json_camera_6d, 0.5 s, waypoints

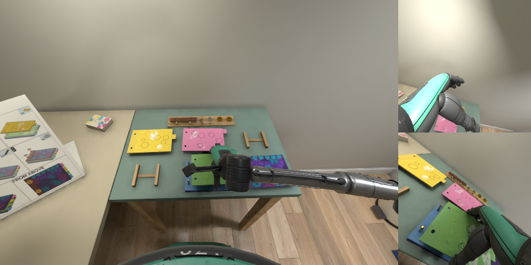R 53 121 568, -5 62 79, -3 -79 62, 96, tips 15 -16 121, 21 111 122, 4 109 124, -13 109 121, -27 99 105. L -59 -261 261, 82 14 55, 36 62 -70, 96, tips 15 12 123, 21 -106 124, 4 -106 125, -13 -107 122, -28 -104 102. Base. Head 0 48. Camera 564, 0 -64 -77
{"right": {"position": [0.053, 0.121, 0.568], "rotation": [-0.998, -0.004, -0.060, -0.034, -0.787, 0.616], "gripper": 0.096, "thumb": [0.015, -0.016, 0.121], "index": [0.021, 0.111, 0.122], "middle": [0.004, 0.109, 0.124], "ring": [-0.013, 0.109, 0.121], "little": [-0.027, 0.099, 0.105]}, "left": {"position": [-0.059, -0.261, 0.261], "rotation": [0.442, -0.770, -0.461, 0.356, 0.622, -0.697], "gripper": 0.096, "thumb": [0.015, 0.012, 0.123], "index": [0.021, -0.106, 0.124], "middle": [0.004, -0.106, 0.125], "ring": [-0.013, -0.107, 0.122], "little": [-0.028, -0.104, 0.102]}, "base": [0.000, 0.000, 0.000], "head": [-0.002, 0.834]}

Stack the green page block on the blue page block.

{"right": {"position": [0.031, 0.122, 0.569], "rotation": [-0.996, -0.021, -0.088, -0.036, -0.793, 0.608], "gripper": 0.096, "thumb": [0.014, -0.004, 0.124], "index": [0.021, 0.100, 0.126], "middle": [0.005, 0.105, 0.124], "ring": [-0.012, 0.104, 0.122], "little": [-0.028, 0.102, 0.104]}, "left": {"position": [-0.059, -0.260, 0.260], "rotation": [0.442, -0.770, -0.461, 0.356, 0.622, -0.697], "gripper": 0.096, "thumb": [0.015, 0.012, 0.123], "index": [0.021, -0.106, 0.124], "middle": [0.004, -0.106, 0.125], "ring": [-0.013, -0.107, 0.122], "little": [-0.028, -0.104, 0.102]}, "base": [0.000, 0.000, 0.000], "head": [-0.005, 0.833]}
